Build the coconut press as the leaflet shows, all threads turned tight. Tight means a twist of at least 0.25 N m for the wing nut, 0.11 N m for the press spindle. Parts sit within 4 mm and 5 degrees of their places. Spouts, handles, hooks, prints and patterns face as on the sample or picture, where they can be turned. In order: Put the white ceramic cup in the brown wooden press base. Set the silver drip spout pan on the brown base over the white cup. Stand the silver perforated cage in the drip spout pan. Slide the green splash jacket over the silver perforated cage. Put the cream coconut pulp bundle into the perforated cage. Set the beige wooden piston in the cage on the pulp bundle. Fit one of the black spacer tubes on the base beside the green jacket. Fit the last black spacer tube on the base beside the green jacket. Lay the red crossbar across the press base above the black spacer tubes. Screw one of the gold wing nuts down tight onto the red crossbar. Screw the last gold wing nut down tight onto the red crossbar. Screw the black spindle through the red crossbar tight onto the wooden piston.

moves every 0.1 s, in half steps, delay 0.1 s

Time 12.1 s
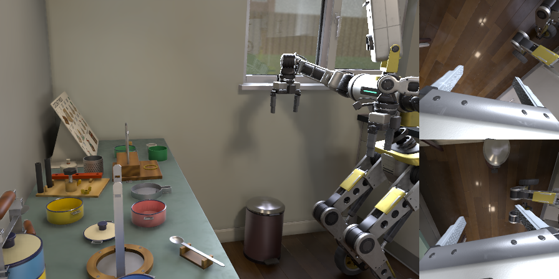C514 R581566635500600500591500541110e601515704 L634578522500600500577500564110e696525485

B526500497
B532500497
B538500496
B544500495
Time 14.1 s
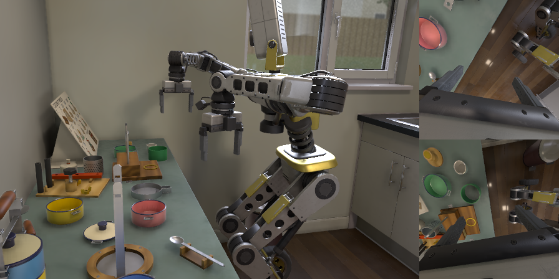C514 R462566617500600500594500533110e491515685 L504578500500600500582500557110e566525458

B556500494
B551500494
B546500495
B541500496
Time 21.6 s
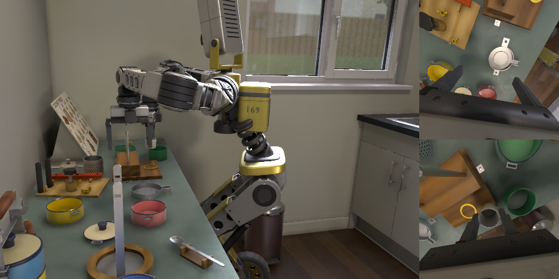C514 R442594593500600500501500600044e451526664 L438578517500600500596500528110e479525458

R509526433498472501500
R507530455498480501500
R504532476500484500500
R501526490500490500500
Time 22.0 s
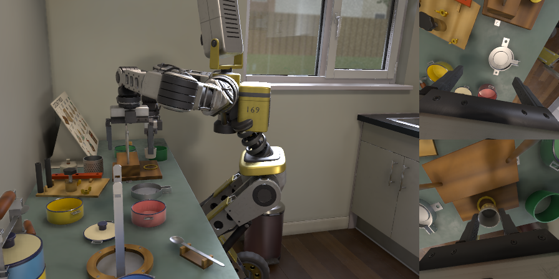C514 R444600578500600500480500598044e446530649 L438578517500600500596500528110e479525458

R500514496
R500506500
hold
hold
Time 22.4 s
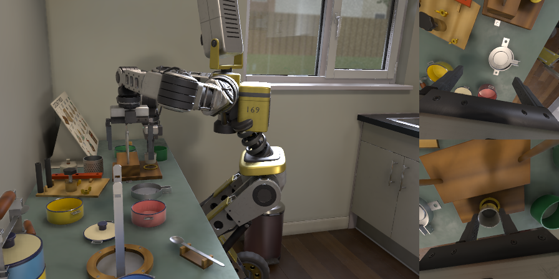C514 R444603577500600500475500597044e446533647 L438578517500600500596500528110e480526458

hold
R499508503
R499516503499500498500
R499522503
R500522500
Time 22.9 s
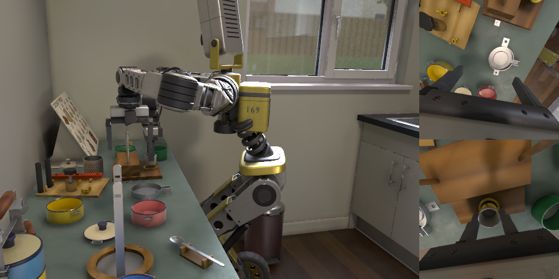C514 R444605577501600500476500597044e446534648 L438578517500600500596500528110e480526458

R500516500
R500508500
hold
hold
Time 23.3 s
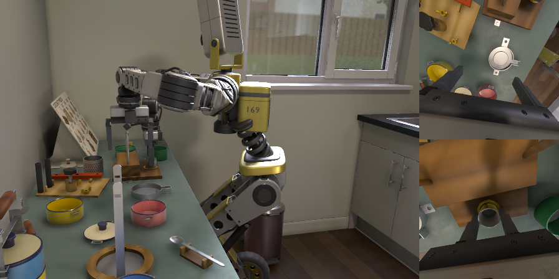C514 R444609577501600500476501597044e446536647 L438578517500600500596500528110e480526458

R500502500500500500536 L500500500500500500460
L500500500500500500460
L500500500500500500460
L500500500500500500460
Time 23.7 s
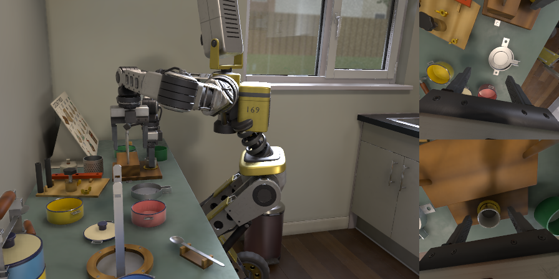C514 R444609577501600500476501597080e446536647 L438578517500600500596500528070e480526458

L500500500500500500460
L500500500500500500484
hold
hold
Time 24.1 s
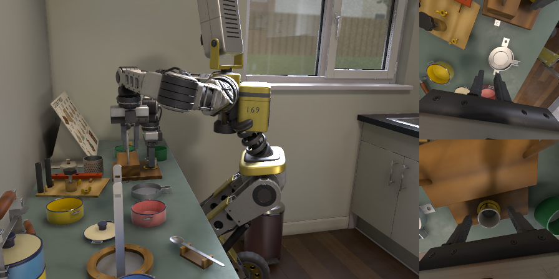C514 R444609577501600500476501597080e446536647 L438578517500600500596500528023e480526458

R500492500 L500508500
R500478500 L500522500
R496464505500498500500 L499548503e493518500
R493452511500494500500 L498578504e488528500
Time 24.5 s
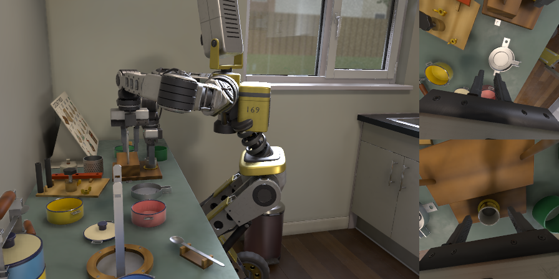C514 R444606578501600500475501597080e446535648 L438581517500600500596500528023e479526458

R484448531500490500500 L499594506e489532497
R472446553500486500500 L500594504e487532501
R462448571500482500500 L499580503e488524500
R457452579500480500500 L499558503
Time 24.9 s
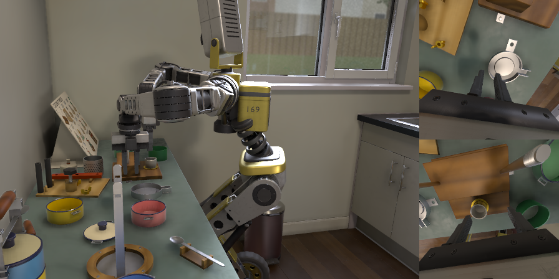C514 R439594586500600499467501594080e448528655 L438601518500600500596500528023e476532458

R453456584500478500500 L499534503
R455458585500478500500 L500518500
R454458588503480501500
R454460588503480501500
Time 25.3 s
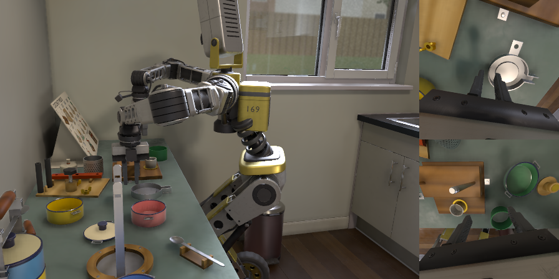C514 R431586602500600499454501589080e454525671 L438607519500600500596500528023e474534459

R453464586500480500500 L500500500
R453468586500480500500
R457476579500482500500
R465490565500484500500
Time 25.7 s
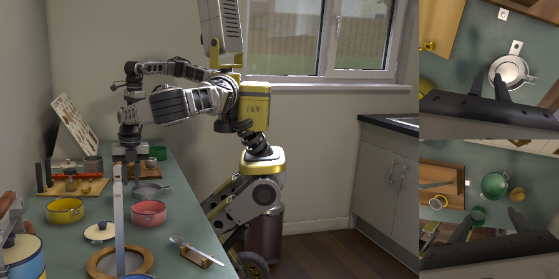C514 R420577624500600499440501580080e461523682 L438608518500600500596500528023e475534459

R476506544501488502500
R487520525e503504505
R495522510502498499500e501502502
R498512501500498500500
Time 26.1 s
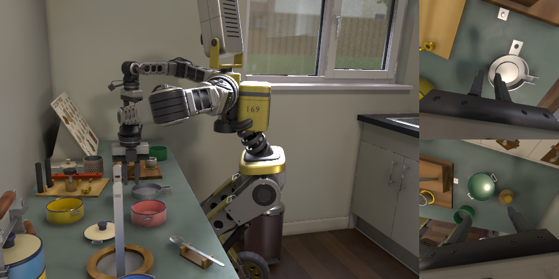C514 R415579632500600500434500575080e464524686 L438608518500600500596500528023e475534459

R501506497
R500502500
hold
R500500500
hold
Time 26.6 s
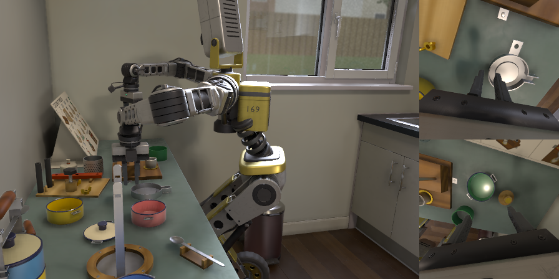C514 R415580632500600500434500575080e464525686 L438608518500600500596500528023e475534459

L500508500
L500520500
L500530500
L500532500
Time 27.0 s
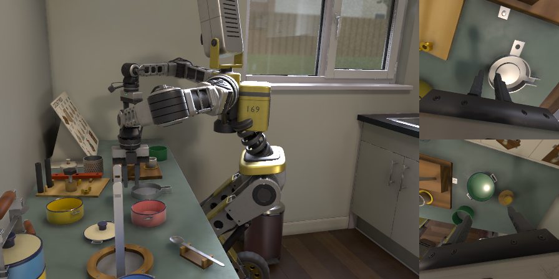C514 R415580632500600500434500575080e464525686 L438610518500600500596500528023e474535459

L500528500502500499500
L500516500
L500506500
hold
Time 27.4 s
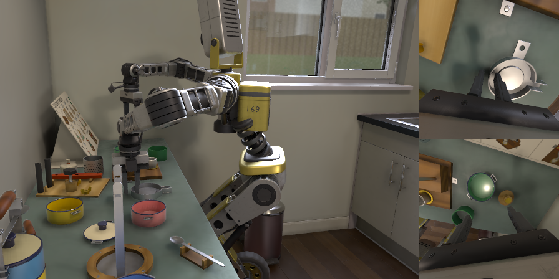C514 R415580632500600500434500575080e464525686 L438615518501600500596499528023e472536460

hold
L500500500500500500477
hold
hold
hold
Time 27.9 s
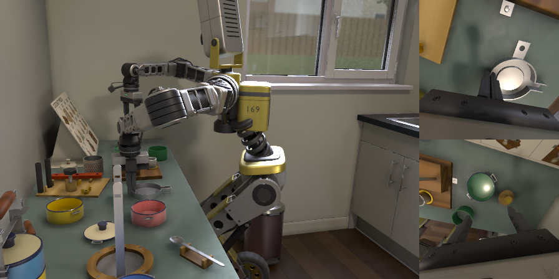C514 R415580632500600500434500575080e464525686 L438615518500600501596499528001e472536460

L500492500
L500478500
L498450501
L498420501500500500500
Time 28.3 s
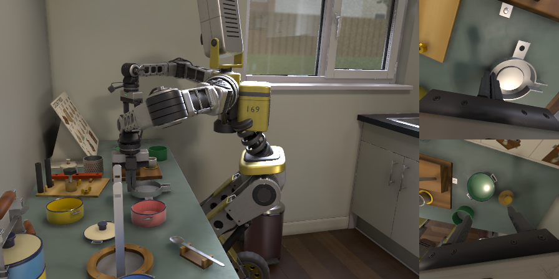C514 R415580632500600500434500575080e464525686 L438612518500600500596500528001e473536460

L496398505
L493390507500502500500
L489392509
L484400512
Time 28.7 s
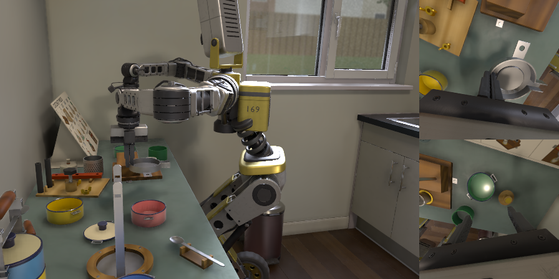C514 R415580632500600500434500575080e464525686 L436590519499600501596500527001e476533458

L477410517
L475422520
L471436525
L463448528
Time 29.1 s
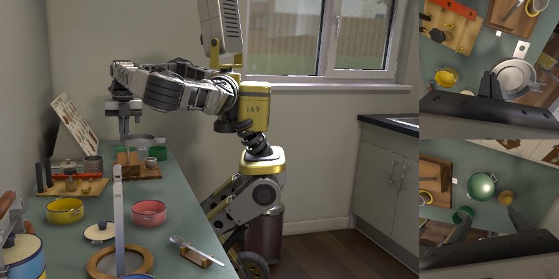C514 R415580632500600500434500575080e464525686 L432572523500600501596500527001e471526462

L454456539500502500500e454458539
L444460550e445456549
L441462563e439458560
L445462575e438460570
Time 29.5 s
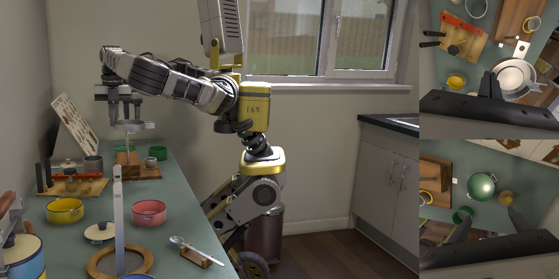C514 R415580632500600500434500575080e464525686 L421562533500600500596500526001e460518470

L459462585e444460576
L471460589500502500500e450462579
L482466587e460468575
L489478580
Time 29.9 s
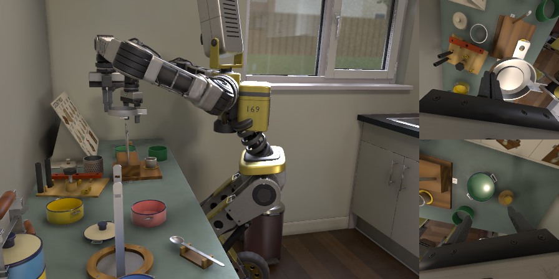C514 R415580632500600500434500575080e464525686 L413554552500600500597500526001e448509486

L493496568
L497514556
L498534542
L498550530
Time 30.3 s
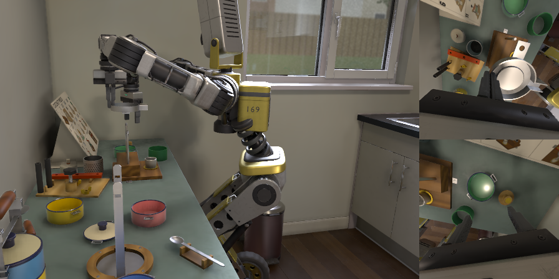C514 R415580632500600500434500575080e464525686 L412555566499600500597501526001e442506499

L499556517502502499500
L500548507
L501530502
L500514500
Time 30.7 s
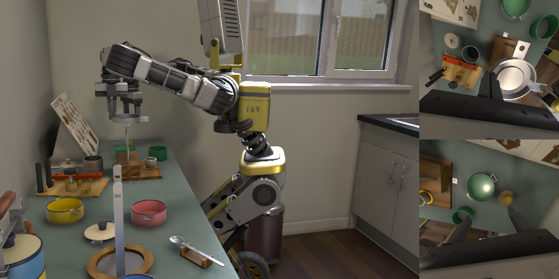C514 R415580632500600500434500575080e464525686 L411566569500600500597500525001e439511502

L500504500
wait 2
L502498499
hold
L502502499501500497500
L502510499
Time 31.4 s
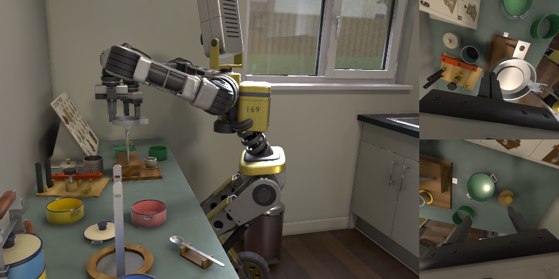C514 R415580632500600500434500575080e464525686 L411567569499600501597500525001e438512502

L500518500
L500520500e498502501
L500520500
L500518500
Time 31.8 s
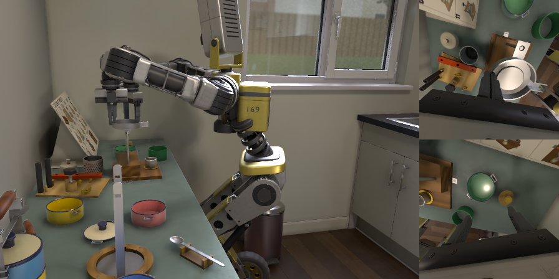C514 R415580632500600500434500575080e464525686 L411571569500600501597499525001e438513502

L500516500
L502510499
hold
hold
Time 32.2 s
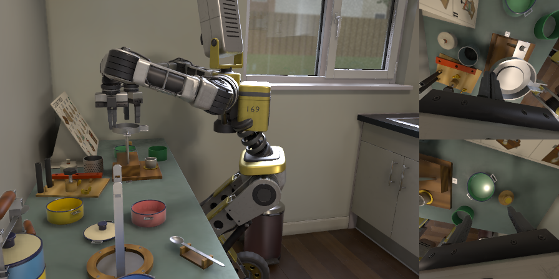C514 R415580632500600500434500575080e464525686 L411575569500600501597500525001e438514501

hold
L501514502
L501532502
L500554500
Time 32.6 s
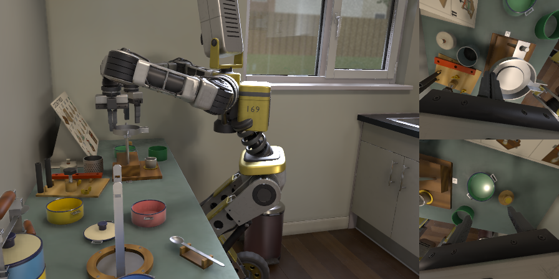C514 R415580632500600500434500575080e464525686 L412577569500600501597500525001e437515501

L500572500
L500580500
L500576500
L500560500
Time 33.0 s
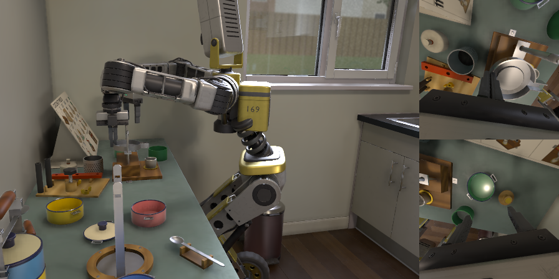C514 R415580632500600500434500575080e464525686 L411591569500600501597500525001e435522502

L500540500
L500520500e498506504
L500508500e499498503
hold
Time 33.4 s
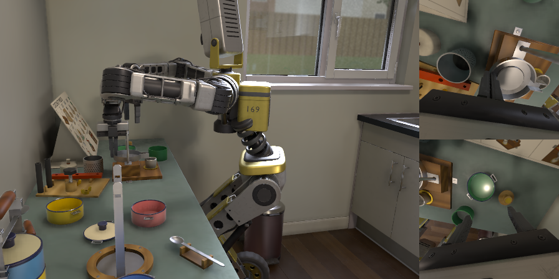C514 R415580632500600500434500575080e464525686 L411601569500600501597500525001e434526503

hold
L500502500500500500529
hold
hold
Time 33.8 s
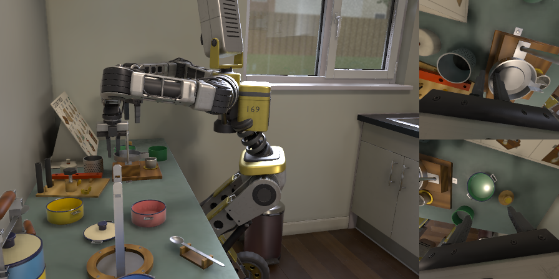C514 R415580632500600500434500575080e464525686 L411601569500600501597500525030e434526503

hold
L503496501
L503484501
L497474499500496500500
L492472498500486500500
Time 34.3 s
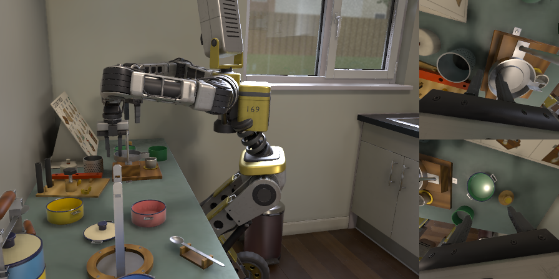C514 R415580632500600500434500575080e464525686 L412600569501600501597499525030e434525503

L486476497500476500500
L481484493500470500500
L477490491500466500500
L476492492500464500500
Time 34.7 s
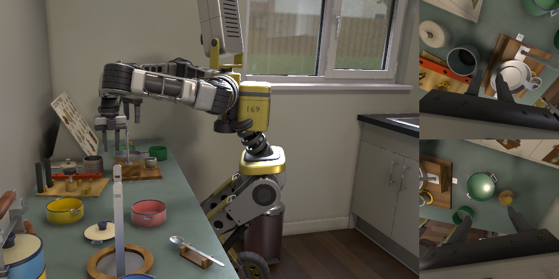C514 R415580632500600500434500575080e464525686 L409595568500600501592499540030e435523503

L474494493500466500500
L474496493500466500500
L476496492498466501500
L477496493498466501500
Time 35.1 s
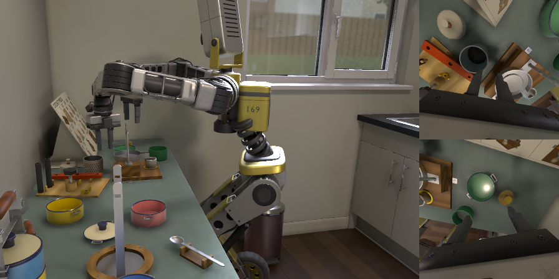C514 R415580632500600500434500575080e464525686 L403593566501600501578499563030e435523503

L475496494500466500500
L474498493500464500500
L474500493500466500500e498496508
L476504492500466500500e498496508
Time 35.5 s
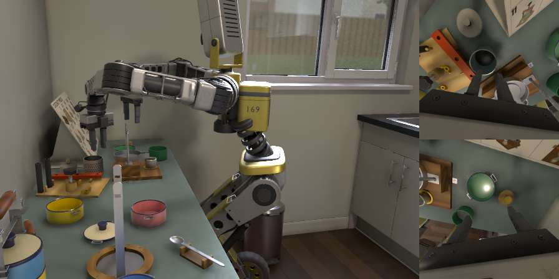C514 R415580632500600500434500575080e464525686 L398593565500600500558500581030e434523504

L480508494500470500500
L488516496500478500500
L494516499500488500500
L497510499
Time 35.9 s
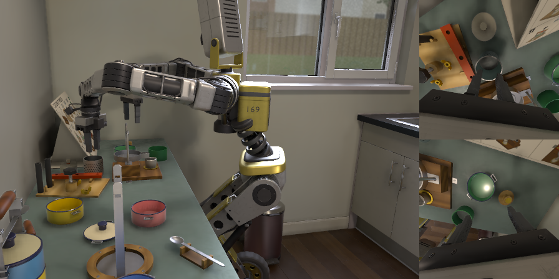C514 R415580632500600500434500575080e464525686 L394595564500600500539499592030e434523506

L500504500
hold
hold
hold
L500500500500500500540
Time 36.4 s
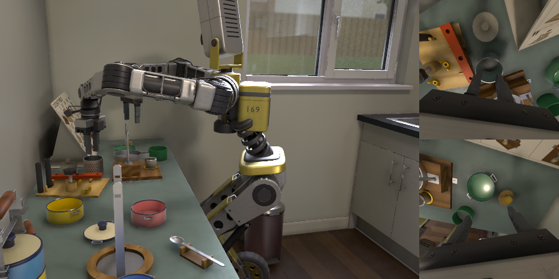C514 R415580632500600500434500575080e464525686 L393596564500600500538499593030e433524506

L500500500500500500540
L500500500500500500540
L500500500500500500519
hold
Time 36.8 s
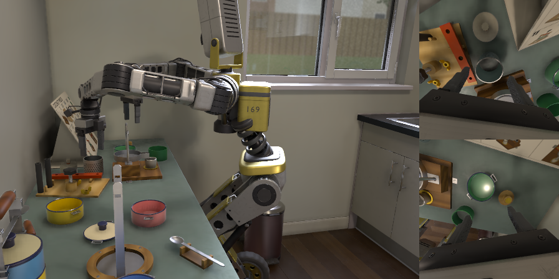C514 R415580632500600500434500575080e464525686 L393596564500600500538499593084e433524506

hold
L500508500
L500524500
L500536500
L500538500
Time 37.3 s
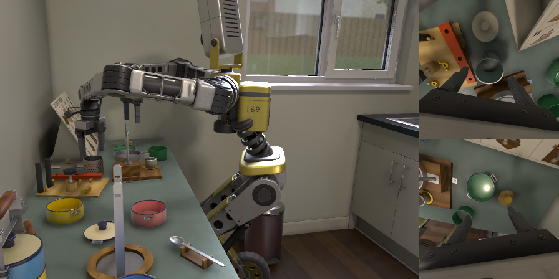C514 R415580632500600500434500575080e464525686 L393598564500600500538499593090e433525506

L500530500
L500518500
L500506500
L500502500
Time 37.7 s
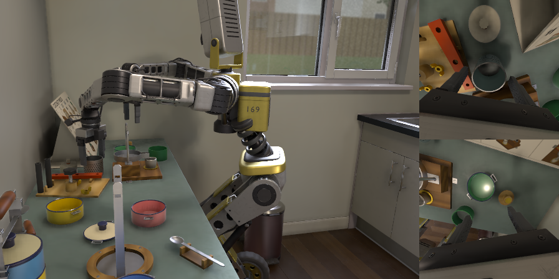C514 R415580632500600500434500575080e464525686 L393605564500600500538499593090e432528507

hold
hold
hold
L500500500498500501475
hold
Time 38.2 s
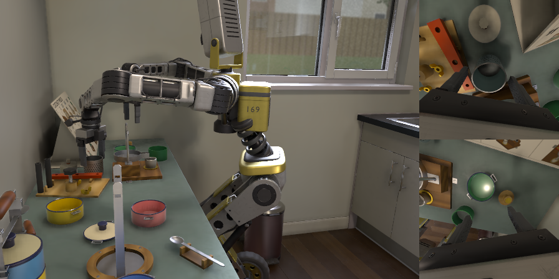C514 R415580632500600500434500575080e464525686 L393605564500600500538500593090e432528507

hold
hold
L500492500500500500494
L500478500500498500500
L501460502501488502500
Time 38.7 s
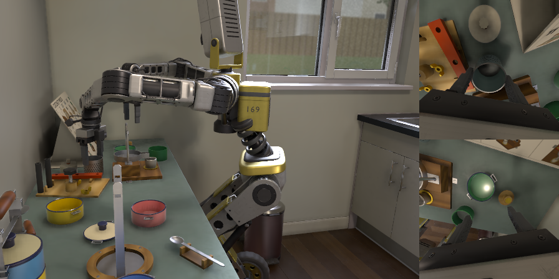C514 R415580632500600500434500575080e464525686 L393605564500600500538500593069e432528507

L503446501501474502500
L508440502500466500500
L512438504499464498500
L519442507499464498500
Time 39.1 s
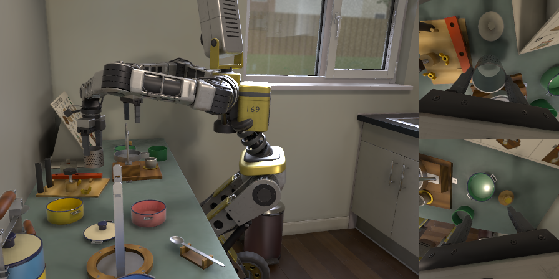C514 R415580632500600500434500575080e464525686 L394594564499600500522500598069e434523505

L526446507500464500500
L534452509500462500500e515462490
L542458511500462500500
L546466513500464500500
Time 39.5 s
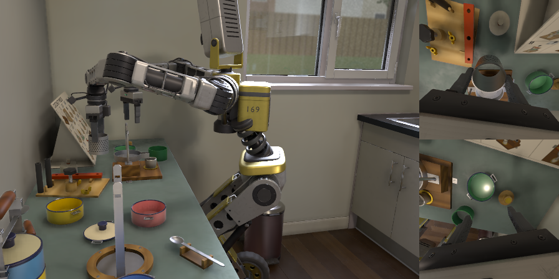C514 R415580632500600500434500575080e464525686 L400582565500600500494500600069e436515504

L552474515502464499500
L556480517502462499500
L558488518500462500500
L556498517499464498500
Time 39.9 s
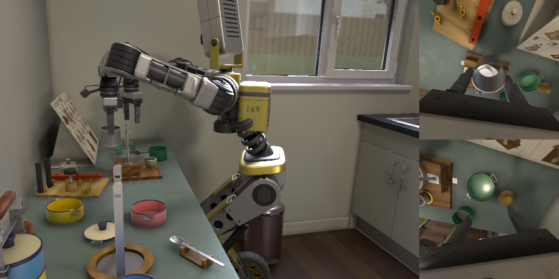C514 R415580632500600500434500575080e464525686 L409577568500600500470499595069e439510503

L552512515499464498500
L541522512500468500500
L523528507500474500500
L508526502500482500500
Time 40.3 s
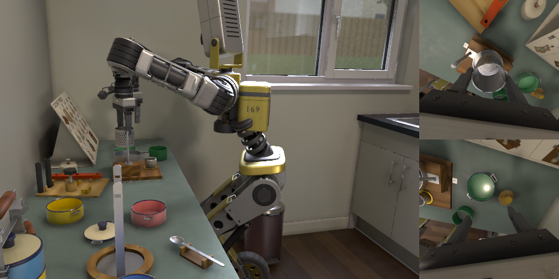C514 R415580632500600500434500575080e464525686 L422578572499600500443500582069e440507504

L503516501
hold
L500500500
hold
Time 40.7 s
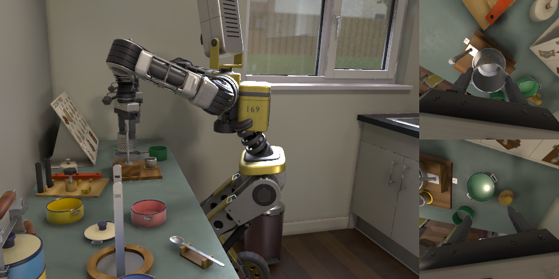C514 R415580632500600500434500575080e464525686 L423582572499600500437500577069e439508504

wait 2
L500506500
L501514502
L501520502e497502507
L500522500
